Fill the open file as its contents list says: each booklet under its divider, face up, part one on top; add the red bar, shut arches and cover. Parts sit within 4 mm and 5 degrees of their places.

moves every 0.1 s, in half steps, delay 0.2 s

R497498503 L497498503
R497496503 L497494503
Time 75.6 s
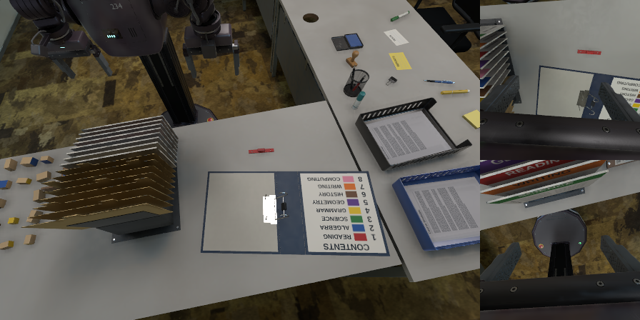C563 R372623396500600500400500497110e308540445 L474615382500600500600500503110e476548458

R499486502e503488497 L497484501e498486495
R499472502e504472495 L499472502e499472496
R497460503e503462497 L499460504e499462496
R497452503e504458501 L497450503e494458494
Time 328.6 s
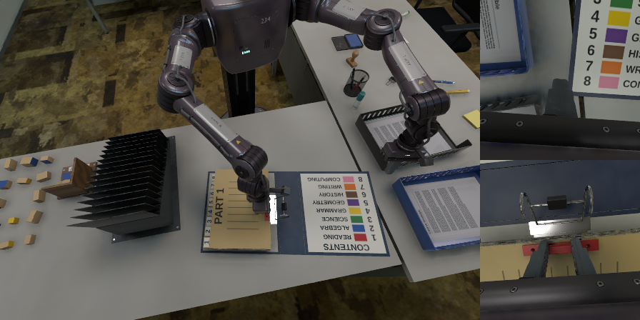C563 R511702311526597499497499400031e445615368 L621696337499597475400499504000e601617426

hold
hold
hold
R499494502
R499474502
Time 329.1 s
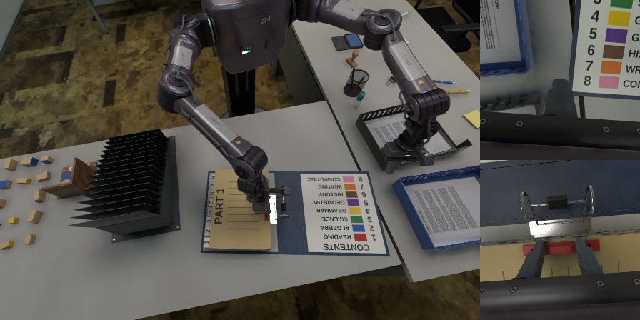C563 R511703311526597499497500400042e445615368 L621696337498597475400499503000e601617426

R502452501497500501460
R514438497489500500460
R535436491480500503460
R558452487470502513462
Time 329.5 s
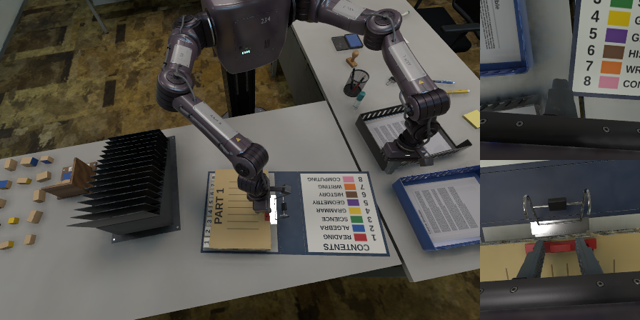C563 R512696310526597497497498400042e445611369 L621696337499597475400499504000e601617426

R579476486462504522500
R578516496466508530500
R561548507475510534500
R535562510487506523500
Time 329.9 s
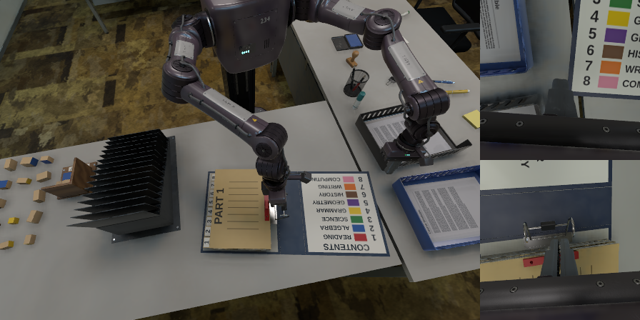C563 R526688307514596474497474403000e461608371 L621696337499597475400499503000e601617426

R512562509496504511500e564542517
R494562504499502504500
R488556504
R478534503
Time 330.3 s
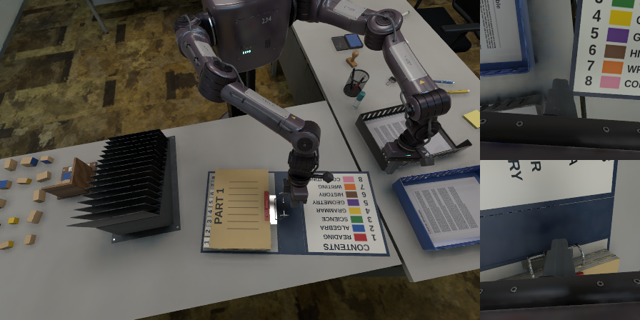C563 R533702309498594466497466406000e476615374 L621696337498597475400499504000e601617426

R471508504
R468492506
R463490504
R463492504
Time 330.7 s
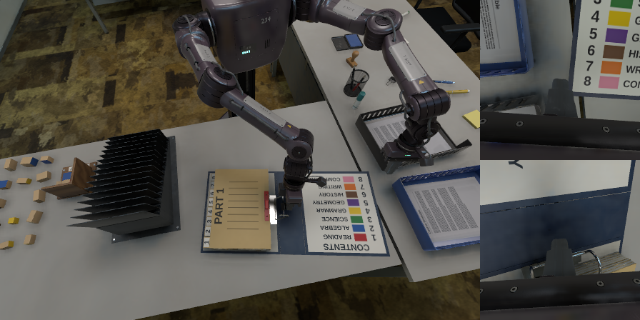C563 R529707309499594465497465406000e470616372 L621696337498597475400499503000e602617426

R470492502
R484494503
hold
R499498504
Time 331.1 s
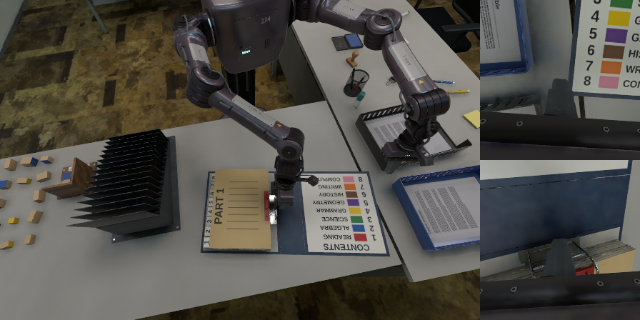C563 R523706309499594466497466406000e465614371 L621696337498597475400499504000e601617426

hold
R499494502 L497500503
R508478501 L491512501
R519460500500500500540 L485524499499500497500
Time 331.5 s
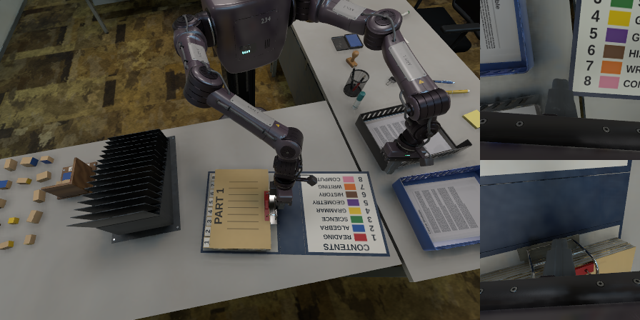C563 R523706309498594466497466406000e465614371 L621696337498597475400499503000e601617426

R518446502499498497540 L487532500
R519442505498494493540 L493536502
R545458510499484480540e485484499 L495536502
R577480517497476467540e472500494 L497534503
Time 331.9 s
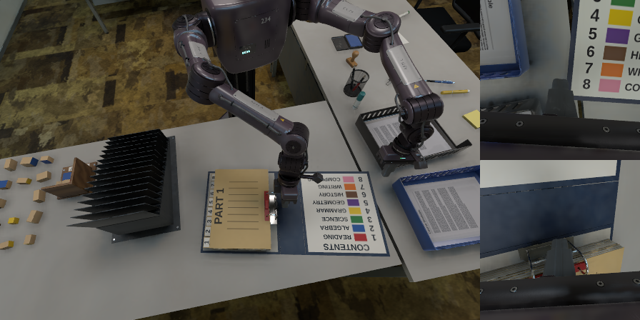C563 R528695309502594465498465406000e465609372 L619703336499597474400500504000e601621426

R594494523494470457534e464514489 L499534504
R596498528491468454500 L497536503
R597498533487470453500 L496532505
R598498540483474452500 L496528505
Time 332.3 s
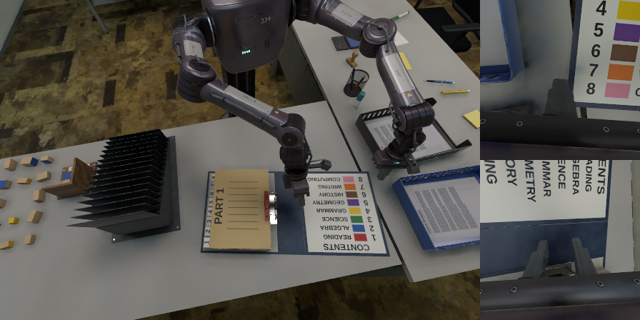C563 R544693313530589465506462408044e457610370 L620710336499597474400500503000e600625424

R601496545480478450500e486550493 L499514504
R601496551477482451500 L498504506
R595496562475490453500
R585500571473502452500
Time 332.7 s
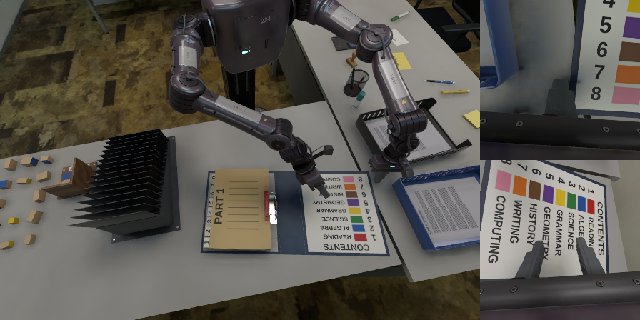C563 R566693322565567464507448415044e453620368 L619715336499597474400500504000e599628424

R558510580473518456500e535570508
R526520588478534467500 L497498503
R488528587487544478500
R459536579495548492500
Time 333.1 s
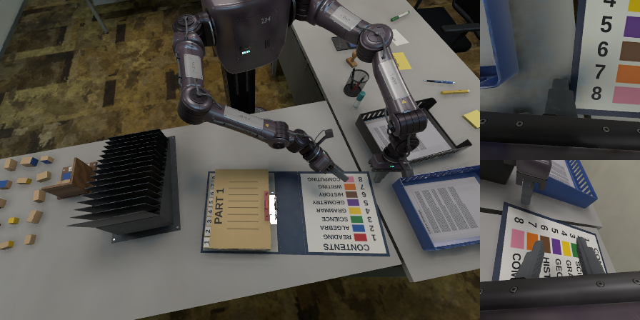C563 R582694337579535449483434427044e459634369 L619715336499597474400500503000e599627424

R453530560501542498500
R462520541502530501500
R476510519501516503500
R491504507
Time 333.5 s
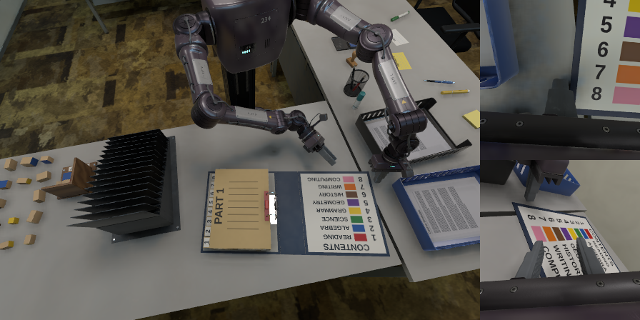C563 R574700353559529425457433440044e465643372 L619715336499597474400500503000e599628424

hold
hold
hold
hold
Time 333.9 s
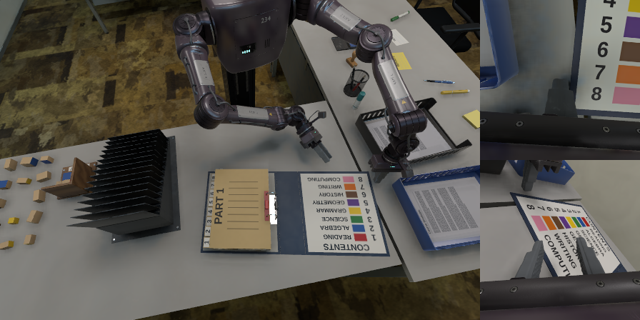C563 R573701354557530424456433440044e465643373 L619715336499597474400500503000e599628424

L499496504
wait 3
L496498505
L494504506
L494506506
L495506507
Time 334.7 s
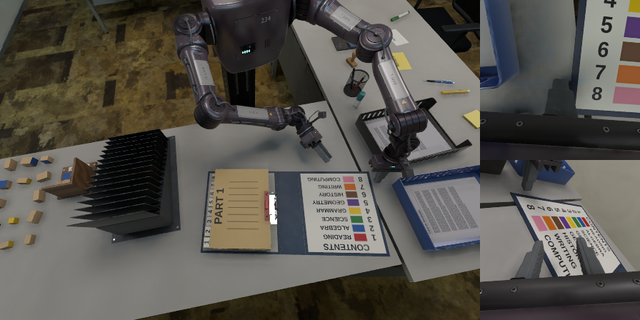C563 R573701354557530424456433440044e465643373 L619715336499597474400500504000e599628424

L496506505
L497506503
L497506503
L497498503
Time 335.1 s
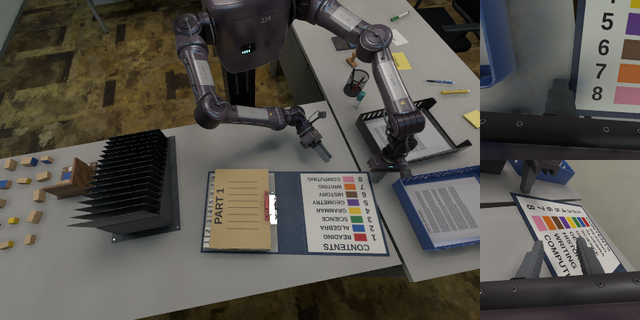C563 R573701354557530424456433440044e465643373 L619717336499597474400500503000e599628424

hold
hold
hold
hold
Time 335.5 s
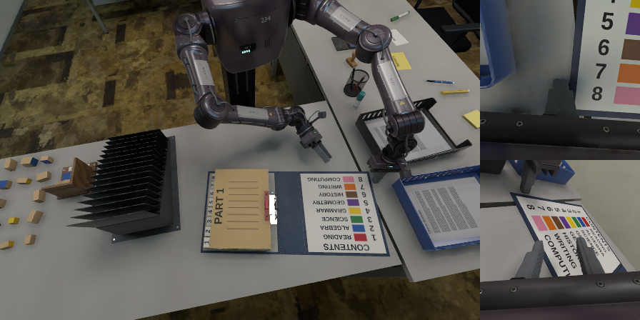C563 R573701354557530424456433440044e465643373 L619717336499597474400500504000e599628424

hold
L492498504
L486498503
L484498503
L486498503
L489498502
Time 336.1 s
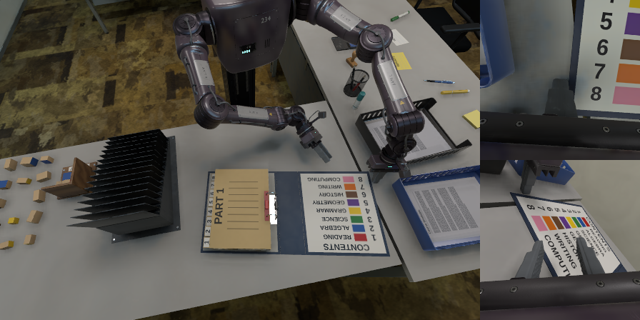C563 R573701354557530424456433440044e465643373 L618717336500597474400501503000e600628425

hold
L489492502
L489486502
L489478502
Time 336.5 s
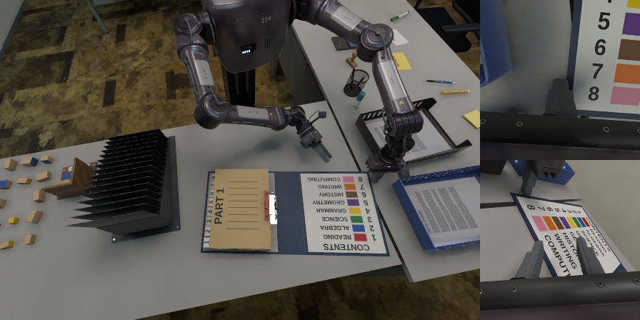C563 R573701354557530424456433440044e465643373 L618717336500597474400501503000e600628425

L488472504
L486466503
L486460503
L482454502
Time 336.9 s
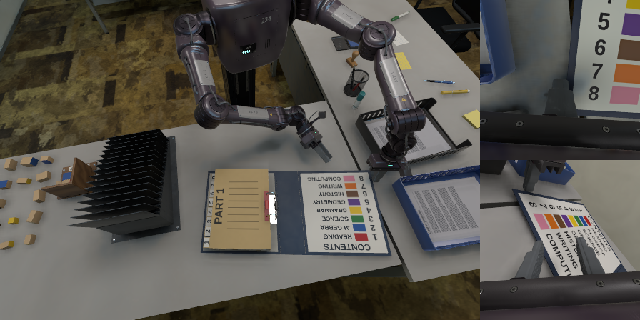C563 R573701354557530424456433440044e465643373 L618712336501597474400501503000e601625426

L480450501
L478448503
L476446502
L474448501
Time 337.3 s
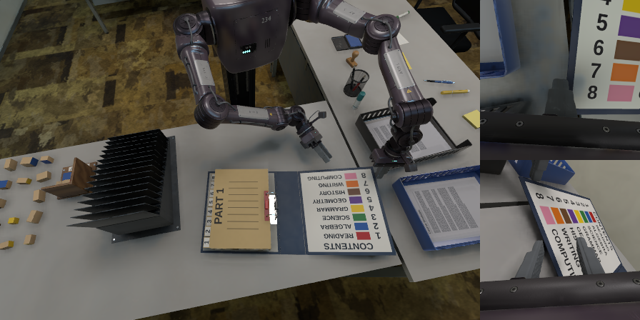C563 R573701354557530424456433440044e465643373 L616702337501597474400501503000e603620427

L474450501
L471454502
L474460501
L474468501
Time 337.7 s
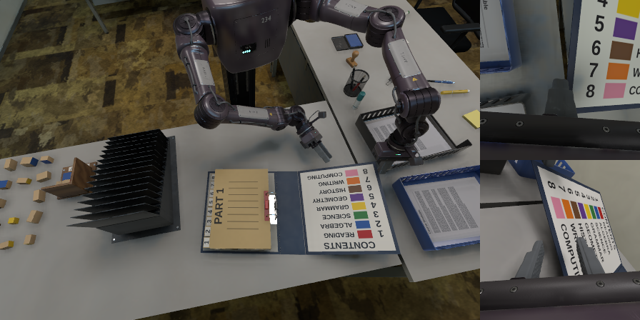C563 R573701354557530424456433440044e465643373 L613692337500597474400501503000e603614428

L476472502
L478478501
L480486501
L485492501
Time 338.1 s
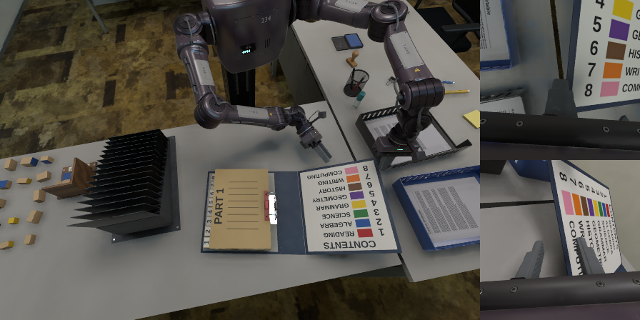C563 R573701354557530424456433440044e465643373 L610685337500597474400501503000e603611429

hold
hold
R505498485
R516500467501500503500
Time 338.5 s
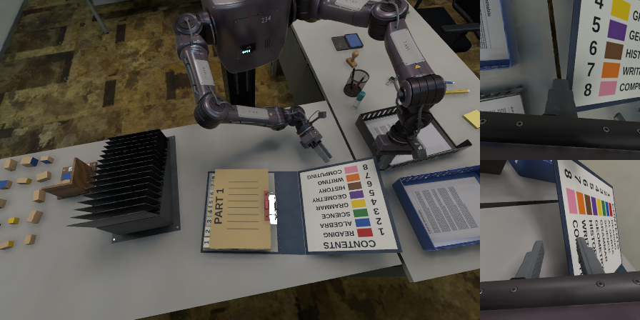C563 R573701354557530424456433440044e465643373 L610684337500597474400501503000e603611429

R521500459
R519500458
R518500462
R516500467
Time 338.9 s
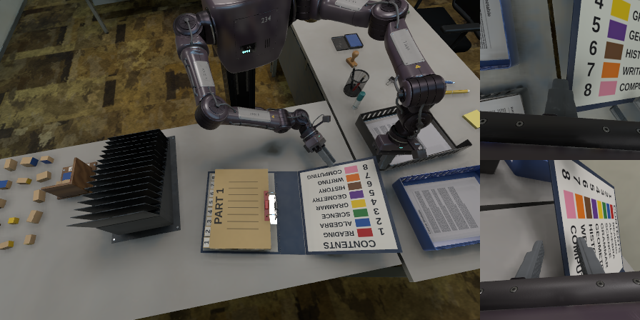C563 R578701345557531424457433440044e465647374 L610684337500597474400501503000e603611429

R509498482
hold
R497498501
hold
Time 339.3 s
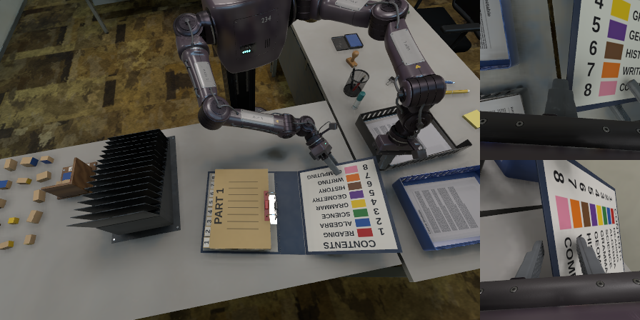C563 R580702341557531424457433440044e467648375 L610684337500597474400501503000e603611429

L491500501
L502498501
L518496504497500501500
L531492520490500503500
L536492541482500502540
